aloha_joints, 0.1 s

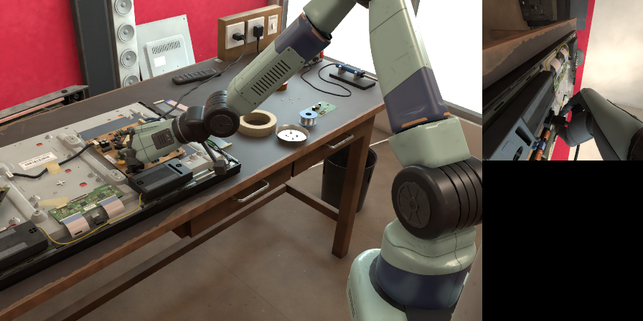R joints -27 43 37 108 -46 -21 -59, 302 559 81, 56 57 -60, -71 71 1, 7, tips 14 32 124, 15 63 125, 7 45 63, -10 43 56, -22 42 51. Camera -618 308 686, 84 2 -55, 4 -100 3
[-0.464, 0.746, 0.638, 1.892, -0.796, -0.363, -1.036, 0.08, 0.014, 0.032, 0.124, 0.015, 0.063, 0.125, 0.007, 0.045, 0.063, -0.010, 0.043, 0.056, -0.022, 0.042, 0.051]

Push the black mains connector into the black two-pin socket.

[-0.467, 0.753, 0.627, 1.900, -0.798, -0.377, -1.051, 0.00, 0.022, 0.072, 0.103, 0.023, 0.022, 0.101, 0.007, 0.045, 0.063, -0.010, 0.043, 0.056, -0.021, 0.042, 0.050]
